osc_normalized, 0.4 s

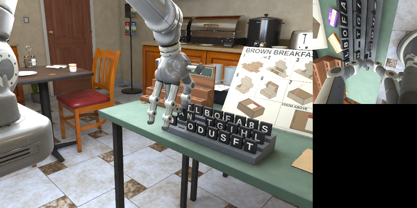R 561 -127 103, 33 -2 -94, -94 5 -33, 6, tips 0 -16 175, 30 113 166, 0 14 178, -30 112 166. Base. Camera -73 -571 340, 72 63 -29, 66 -75 1

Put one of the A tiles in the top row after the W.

[0.202, 0.247, 0.348, -0.003, -0.041, 0.000, 1.00, 0.000, 0.000, 0.000, 0.000, -0.012, 0.001, 0.000, 0.000, 0.000, 0.000, 0.000, 0.000, 0.000, 0.000, 0.000]
